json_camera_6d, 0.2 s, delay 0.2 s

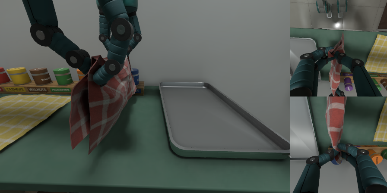R -61 -112 298, 0 89 46, -100 0 0, 0, tips 0 -7 142, 12 6 144, -12 6 144. L -68 -30 133, 0 89 46, -100 -1 3, 0, tips 0 -7 141, 12 -19 144, -12 -16 146. Base. Head -3 27. Camera 182, 0 -89 -45
{"right": {"position": [-0.061, -0.112, 0.298], "rotation": [0.002, 0.457, -0.890, -1.000, 0.003, -0.001], "gripper": 0.000, "thumb": [0.000, -0.007, 0.142], "index": [0.012, 0.006, 0.144], "middle": [-0.012, 0.006, 0.144]}, "left": {"position": [-0.068, -0.030, 0.133], "rotation": [-0.036, 0.458, -0.888, -0.999, -0.014, 0.033], "gripper": 0.000, "thumb": [0.000, -0.007, 0.141], "index": [0.012, -0.019, 0.144], "middle": [-0.012, -0.016, 0.146]}, "base": [0.000, 0.000, 0.000], "head": [-0.052, 0.470]}

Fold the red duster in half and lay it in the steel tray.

{"right": {"position": [-0.021, -0.116, 0.302], "rotation": [-0.023, 0.456, -0.889, -1.000, -0.009, 0.021], "gripper": 0.000, "thumb": [0.000, 0.013, 0.130], "index": [0.012, -0.011, 0.136], "middle": [-0.012, -0.010, 0.136]}, "left": {"position": [-0.031, -0.033, 0.140], "rotation": [-0.026, 0.457, -0.889, -1.000, -0.012, 0.023], "gripper": 0.000, "thumb": [0.000, -0.025, 0.128], "index": [0.012, -0.009, 0.141], "middle": [-0.012, 0.006, 0.136]}, "base": [0.000, 0.000, 0.000], "head": [-0.053, 0.471]}
